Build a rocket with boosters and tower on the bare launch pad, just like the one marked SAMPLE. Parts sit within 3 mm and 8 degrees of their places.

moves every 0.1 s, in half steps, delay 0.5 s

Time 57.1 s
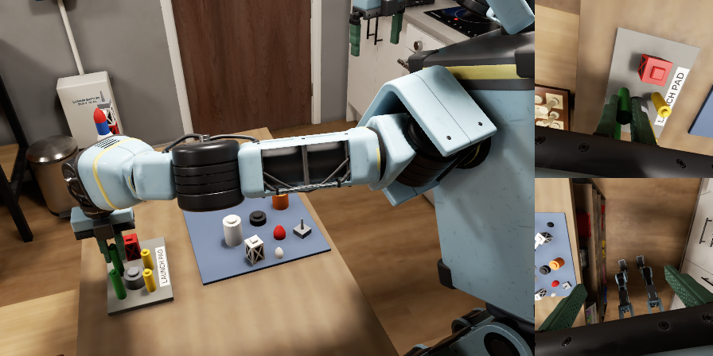C536 R557610528500600500585500553110e623587551 L411677432500600500596500529018e473599393

L500504500
hold
hold
L500502500500500500511
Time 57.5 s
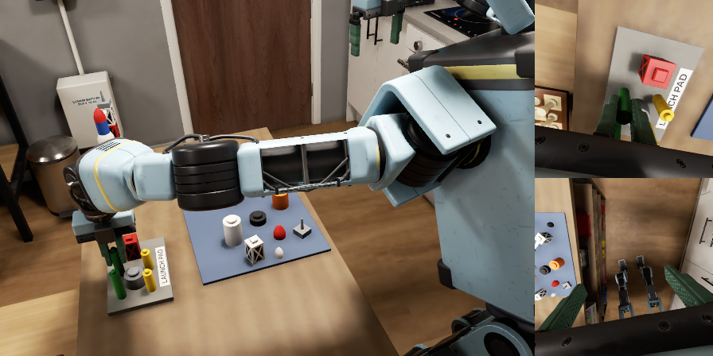C536 R557610528500600500585500553110e623587551 L411679432500600500596500529018e473600393

hold
hold
hold
hold
hold
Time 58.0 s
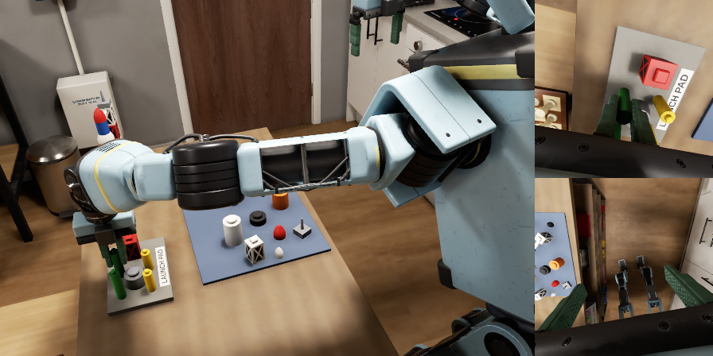C536 R557610528500600499585500553110e623587551 L411680432500600500596500529023e473600394

L500476500
L501450502
L510430515
L522424531
L540444555
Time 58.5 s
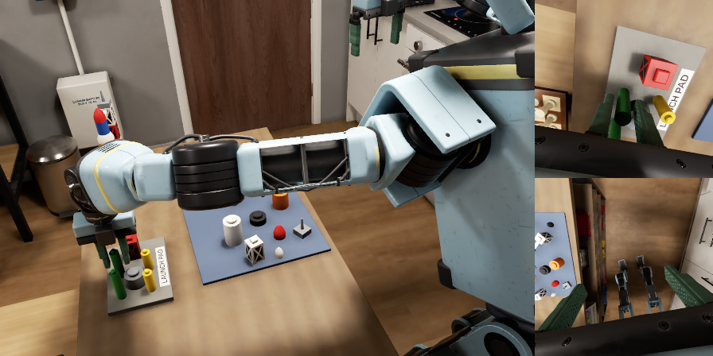C536 R557610528500600499585500553110e623587551 L411680432500600500596500529029e473600394

L553472575e499490506
L559492586500500500500
L562506586502500499506
L563512588
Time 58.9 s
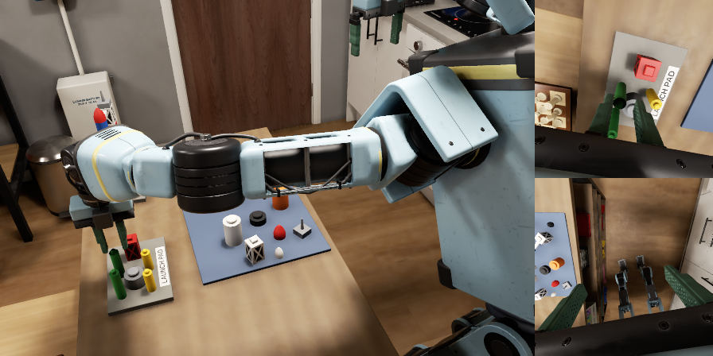C536 R557610528500600500585500553110e623587551 L414666435500600500596500529029e474596390

L563514588
L563514588
L562514586
L562514586
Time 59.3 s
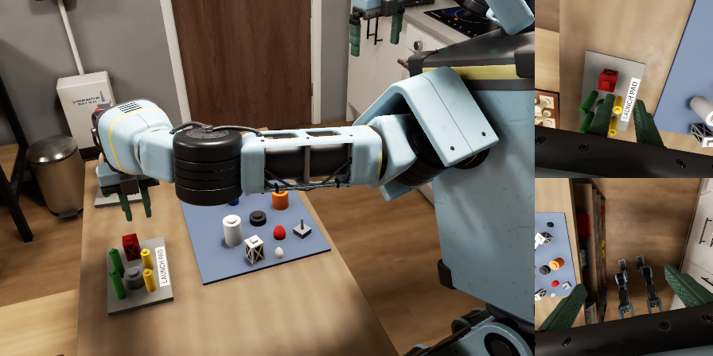C536 R556610528500600500585500553110e622587551 L426663453500600500596500529035e473594394

L562514586
L562514586
L562514586
L558512581503500500500
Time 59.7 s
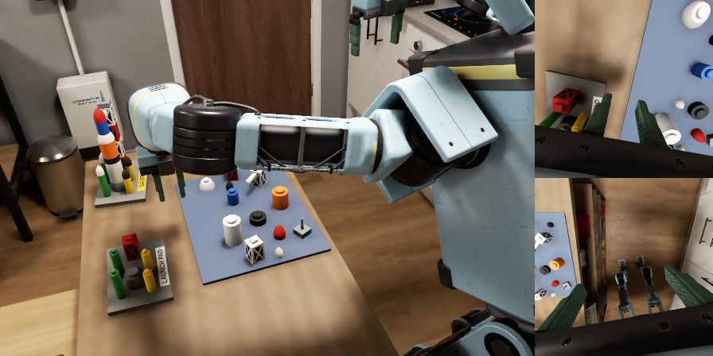C536 R557610528500600500585500553110e622587551 L441666472500600499596500529035e472589406

L551510572
L540508555e508508551
L526506538e507504531
L512504518e504502517
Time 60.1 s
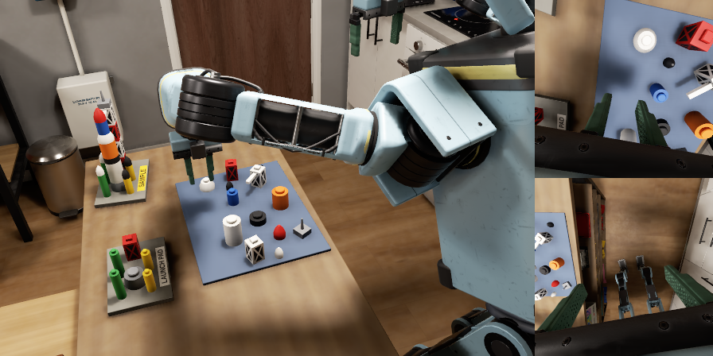C536 R557610528500600500585500553110e622587551 L454669491500600499596500529035e473586423

hold
hold
hold
L500520503
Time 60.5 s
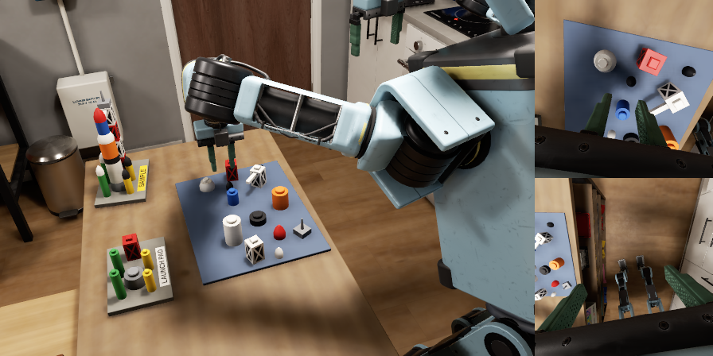C536 R557610529500600499585500553110e622587551 L464671504500600500596500529035e475586434

L502542506
L501556504
L498558501
L500552500
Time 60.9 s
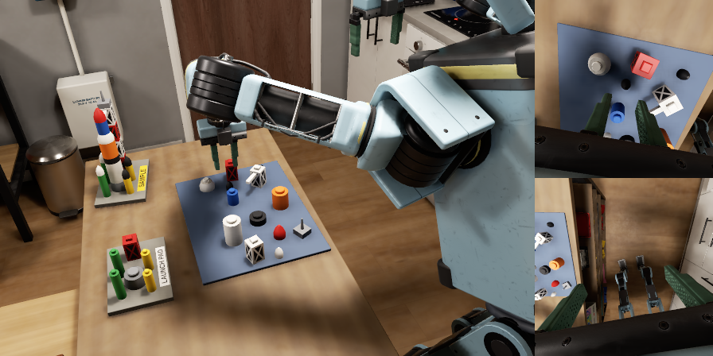C536 R557610528500600499585500553110e623587551 L464671504500600500596500529035e475586435

L500538500
L500526500
L500518500
L500510500
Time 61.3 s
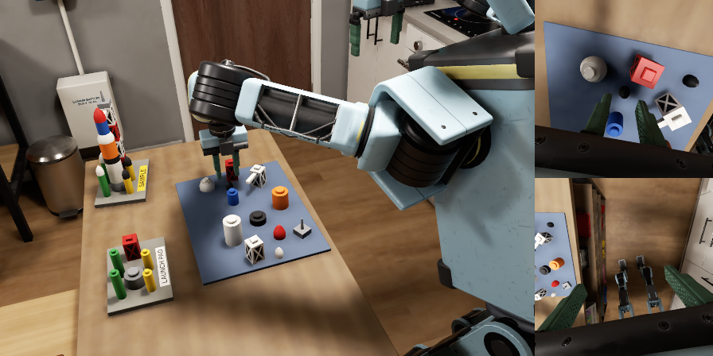C536 R557610529500600500585500553110e623587551 L464682505500600500596500529035e475591438

L500504500
hold
hold
L500498500500500500465
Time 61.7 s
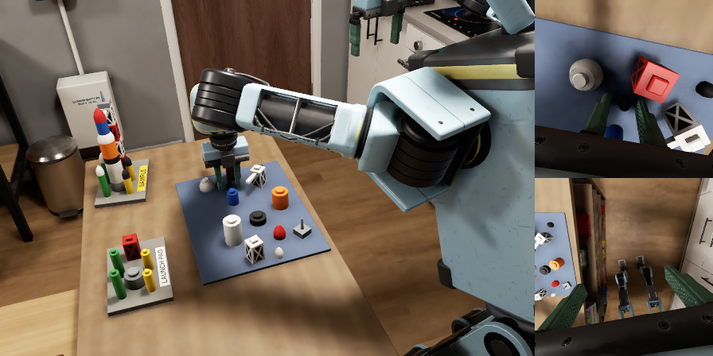C536 R557610528500600500585500553110e623587551 L464689505500600500596500529035e475595440

hold
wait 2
L500498500
L499482498
L494464492
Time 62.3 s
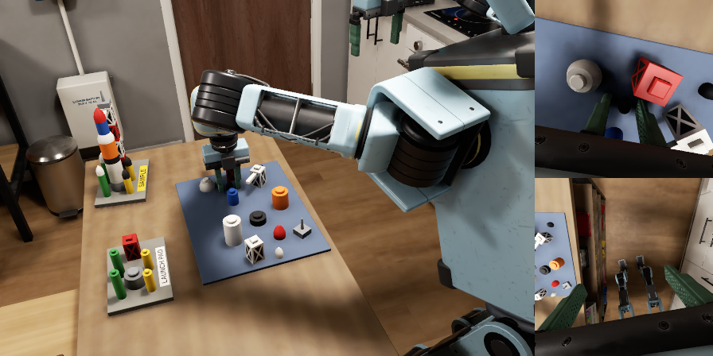C536 R557610528500600499585500553110e623587551 L464689505500600500596500529026e475595440

L477458472
L458460449
L446468433
L443474423
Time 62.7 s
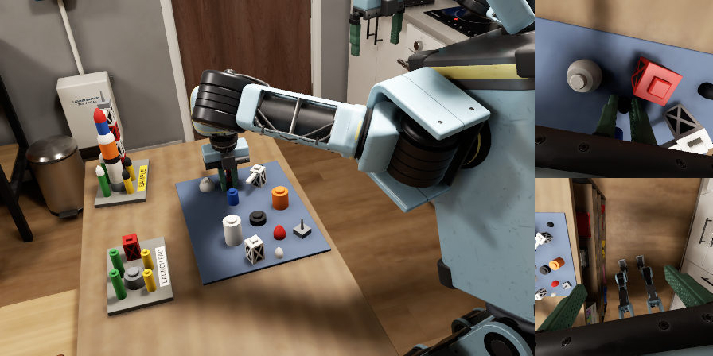C536 R557610528500600499585500553110e623587551 L464688505500600500596500529018e475594440

L449478418
L453476414
L461478411
L465478410497500500500
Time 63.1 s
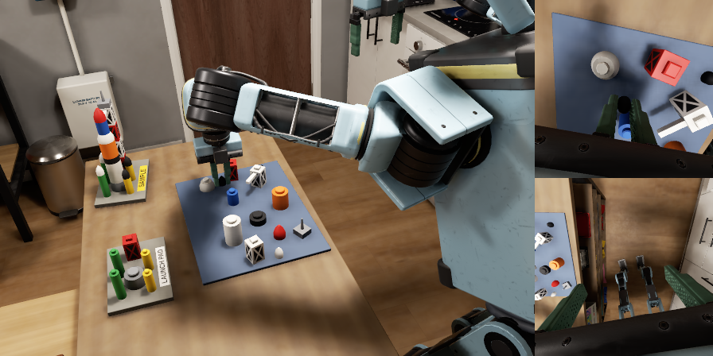C536 R557610528500600499585500553110e623587551 L457679498500600501596500529018e473590428

L468478407
L470476409e512528410
L473478406
L476478406
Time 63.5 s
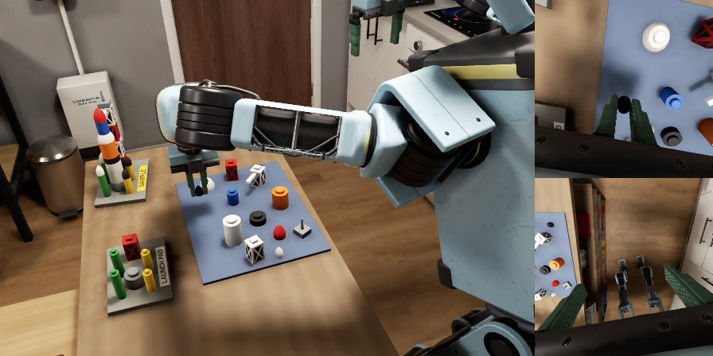C536 R557610528500600499585500553110e623587551 L446674479500600501596500529018e472590410

L476476406
L476480406497498500500
L476484406
L476490406e531558446
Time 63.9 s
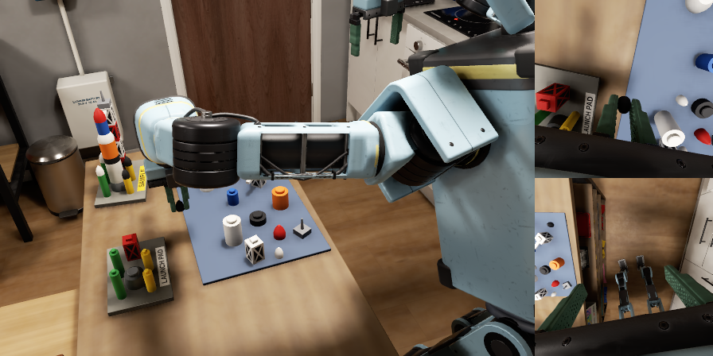C536 R557610528500600499585500553110e622588551 L439669459500600500596500529018e474596390

L480504418
L484516436
L489522465
L496524488
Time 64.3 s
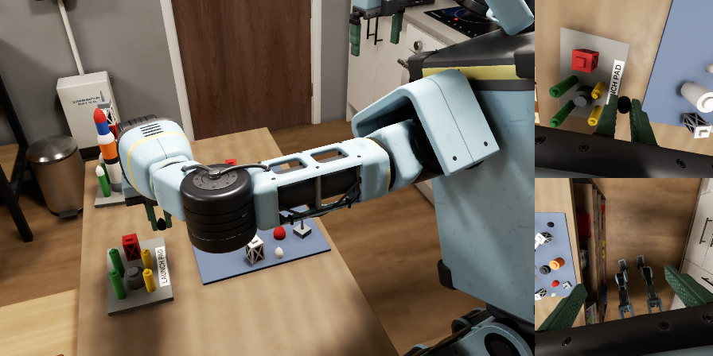C536 R557610528500600499585500553110e622587551 L434665438500600500596500529018e480609374

L499516498
hold
hold
L499510498
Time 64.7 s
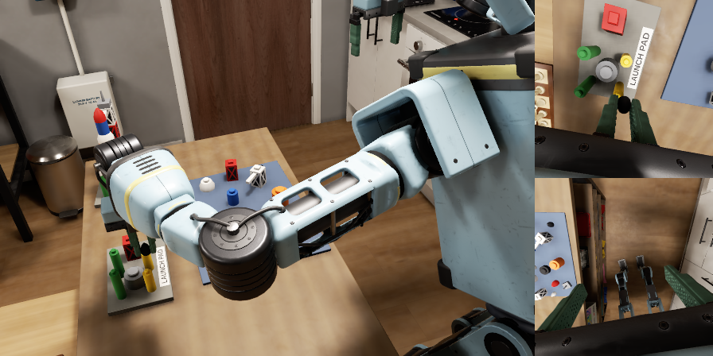C536 R557610528500600499585500553110e623587551 L430666422500600500596500529018e485617368

L499518498
L499520498
L499516498
L500512500
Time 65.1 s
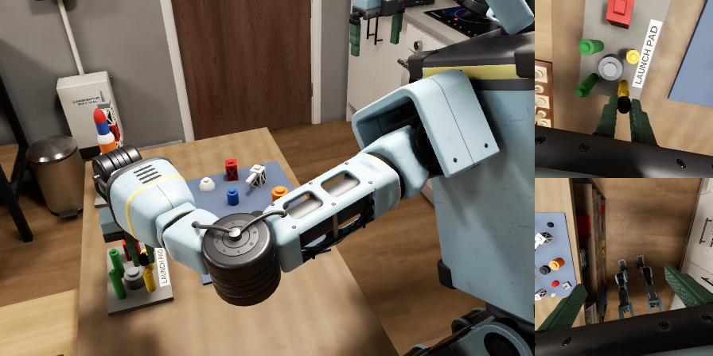C536 R557610528500600499585500553110e623587551 L430669421500600500596500529018e485617368

L500510500
L500510500
L500510500
L500508500
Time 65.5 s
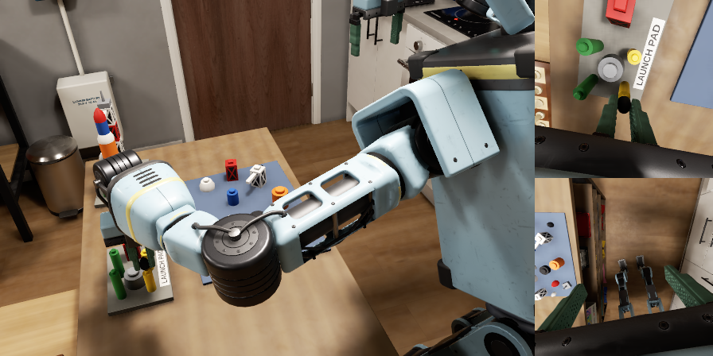C536 R556610528500600500585500553110e623587551 L429673421500600500596500529018e485617368

L500508500
hold
hold
hold
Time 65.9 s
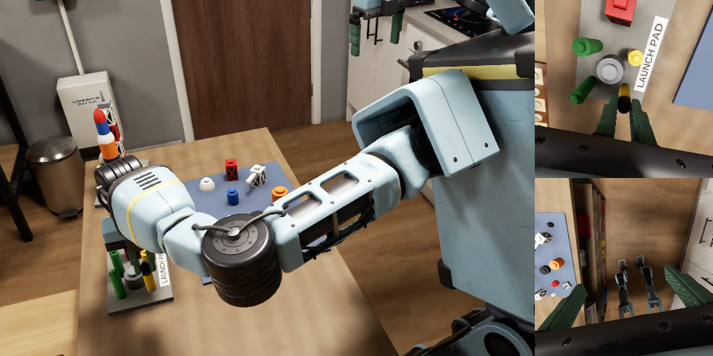C536 R557610528500600500585500553110e623587551 L429675421500600500596500529018e485618368

L502504499500500500511
hold
hold
hold
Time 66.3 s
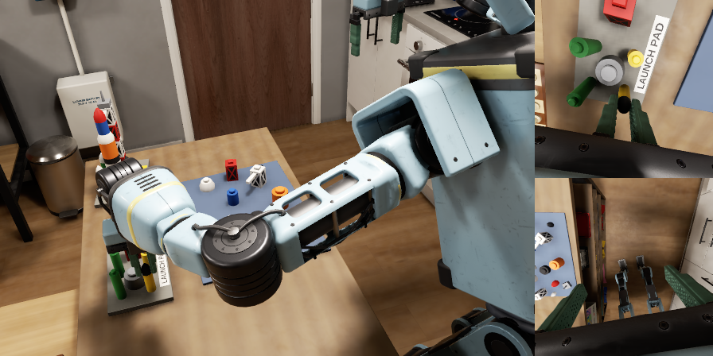C536 R557610528500600499585500553110e623587551 L429676421500600500596500529018e485617368

hold
hold
L498476501
L501452504
L512438524
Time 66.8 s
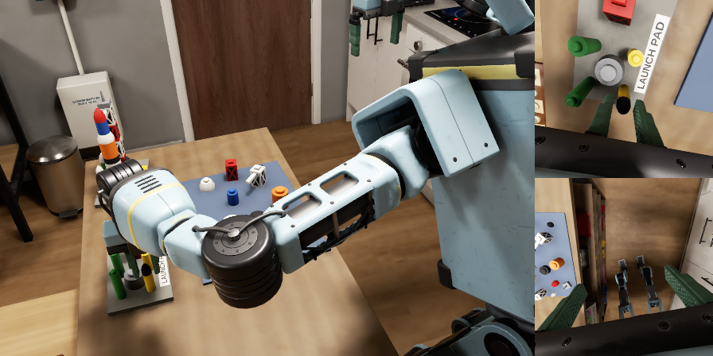C536 R557610528500600499585500553110e623587551 L430676421500600500596500529029e485618368

L526438548
L538458572
L545484587
L550500593502500499500
L550506593502500499506
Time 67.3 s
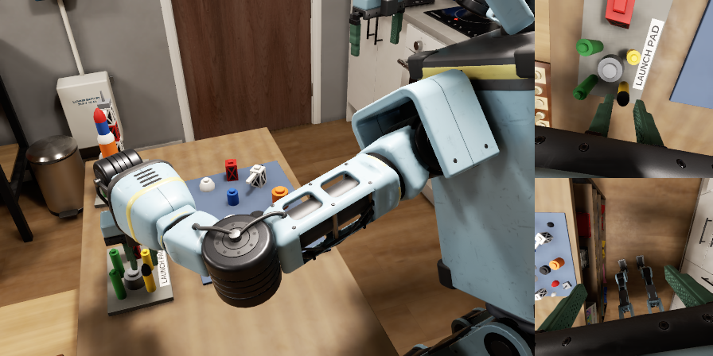C536 R556610528500600500585500553110e623587551 L431668423500600500596500529029e484617368

L550510593
L551512595e475442567
L551512595
L551512595
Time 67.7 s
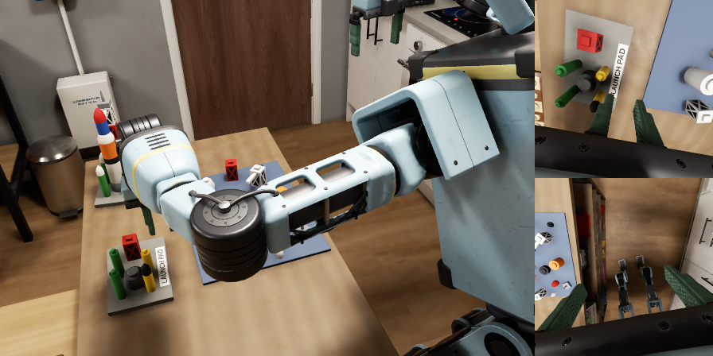C536 R557610528500600500585500553110e623587551 L440662441500600500596500529029e479607375

L550510596503500500500
L550510596
L550510596
L550512596
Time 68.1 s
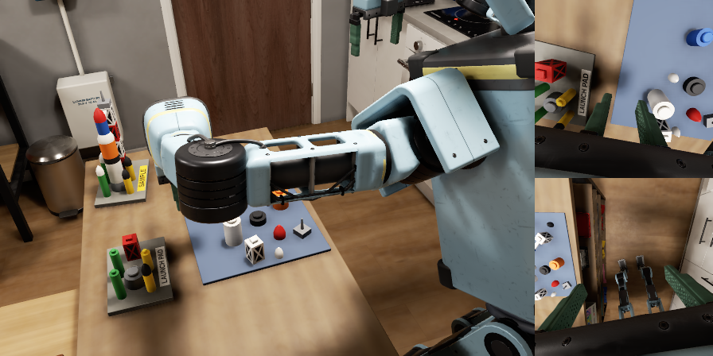C536 R557610528500600500585500553110e622587551 L452664462500600499596500529035e474594390

L550512593
L550510593
Re500502500 L551510595e516504593
L550510593
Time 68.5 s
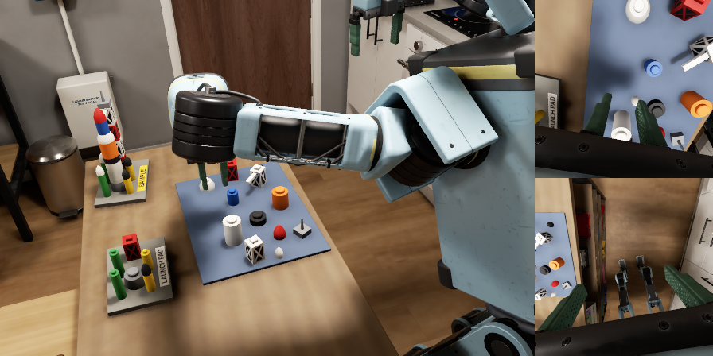C536 R557610528500600500585500553110e622587551 L463666483500600499596500529035e473585412

L545510587
L542510577
L532506559
L522504539503500500500
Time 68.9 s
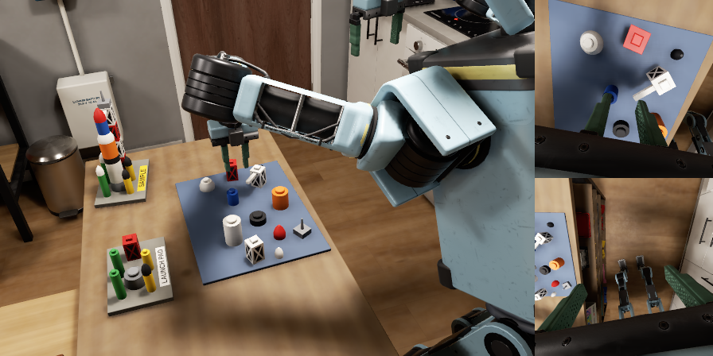C536 R557610528500600500585500553110e622587551 L474669504500600499596500530035e476584434

L511502520
hold
hold
hold
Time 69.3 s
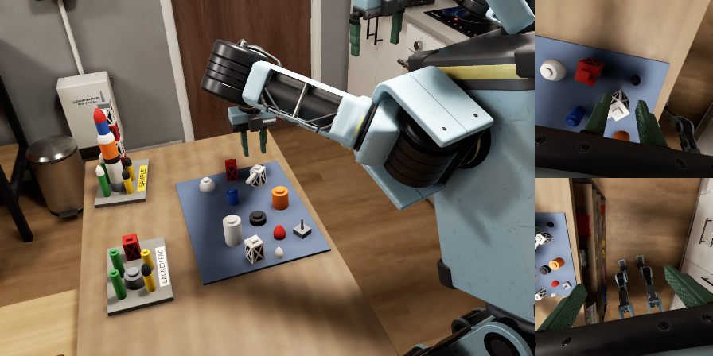C536 R557610529500600499585500553110e622588551 L483671520500600499596500530035e481586450

hold
L500520500
L502542499e495528504
L500556497e495540509
L499558498e495542507
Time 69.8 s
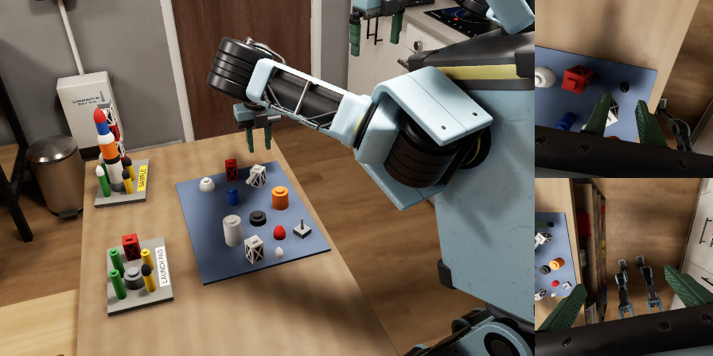C536 R557610528500600500585500553110e622587551 L485671523500600500595500530035e482586452

L502552499e497538505
L502540499e498530504
L500526500e498520501
L500518500500502500500e500514503
